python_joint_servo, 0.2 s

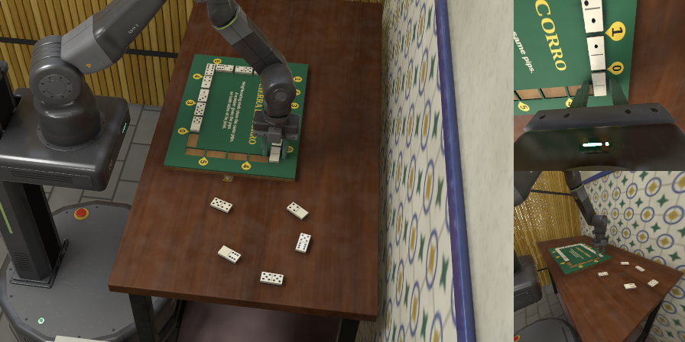R joints -16 57 89 0 35 -74, 557 71 30, 0 0 -100, 100 1 0, 38. Torso joints 480. Base. Camera 659 -1175 1373, -8 66 -75, 99 13 1
arm.servo_j([-0.274, 0.989, 1.546, -0.006, 0.607, -1.299])
arm.gripper.move(0.038)
torso.move(0.480)
base.move(0.000, 0.000, 0.000)

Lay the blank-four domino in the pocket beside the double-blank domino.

arm.servo_j([-0.274, 0.967, 1.546, -0.007, 0.628, -1.295])
